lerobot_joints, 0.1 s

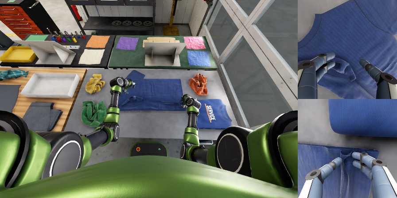R joints 17 -3 88 27 -40 142, 526 -319 824, 17 -1 -98, -98 -12 -17, 25, tips 0 -21 145, 12 20 147, -12 20 147. L joints 1 13 82 35 -63 117, 632 174 902, 18 0 -98, 61 -78 11, 60, tips 0 39 146, 12 -38 147, -12 -38 147. Torso joints 736. Base. Head 0 62. Camera 98 0 1723, 47 0 -88, 0 -100 0
{"right_j1.pos": 17.3, "right_j2.pos": -3.5, "right_j3.pos": 88.3, "right_j4.pos": 27.0, "right_j5.pos": -40.3, "right_j6.pos": 141.7, "right_grip.pos": 19, "right_thumb_x.pos": 0.0, "right_thumb_y.pos": -21.5, "right_thumb_z.pos": 145.3, "right_index_x.pos": 11.5, "right_index_y.pos": 19.9, "right_index_z.pos": 147.0, "right_middle_x.pos": -11.5, "right_middle_y.pos": 20.3, "right_middle_z.pos": 146.5, "left_j1.pos": 1.1, "left_j2.pos": 13.3, "left_j3.pos": 81.9, "left_j4.pos": 35.4, "left_j5.pos": -62.7, "left_j6.pos": 117.0, "left_grip.pos": 47, "left_thumb_x.pos": 0.0, "left_thumb_y.pos": 38.9, "left_thumb_z.pos": 145.6, "left_index_x.pos": 11.5, "left_index_y.pos": -38.3, "left_index_z.pos": 146.6, "left_middle_x.pos": -11.5, "left_middle_y.pos": -37.7, "left_middle_z.pos": 146.8, "t1.pos": 736.0, "forward.pos": 0.0, "left.pos": 0.0, "turn_left.pos": 0.0, "pan.pos": 0.0, "tilt.pos": 62.0}

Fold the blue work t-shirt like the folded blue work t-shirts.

{"right_j1.pos": 17.4, "right_j2.pos": -3.8, "right_j3.pos": 88.6, "right_j4.pos": 27.2, "right_j5.pos": -40.3, "right_j6.pos": 141.5, "right_grip.pos": 20, "right_thumb_x.pos": 0.0, "right_thumb_y.pos": -21.7, "right_thumb_z.pos": 145.1, "right_index_x.pos": 11.5, "right_index_y.pos": 20.9, "right_index_z.pos": 146.0, "right_middle_x.pos": -11.5, "right_middle_y.pos": 21.9, "right_middle_z.pos": 146.8, "left_j1.pos": 1.1, "left_j2.pos": 13.3, "left_j3.pos": 81.9, "left_j4.pos": 35.4, "left_j5.pos": -62.7, "left_j6.pos": 117.0, "left_grip.pos": 48, "left_thumb_x.pos": 0.0, "left_thumb_y.pos": 38.4, "left_thumb_z.pos": 145.9, "left_index_x.pos": 11.5, "left_index_y.pos": -38.1, "left_index_z.pos": 146.1, "left_middle_x.pos": -11.5, "left_middle_y.pos": -37.2, "left_middle_z.pos": 146.9, "t1.pos": 735.9, "forward.pos": 0.0, "left.pos": -0.1, "turn_left.pos": 0.0, "pan.pos": 0.1, "tilt.pos": 62.0}
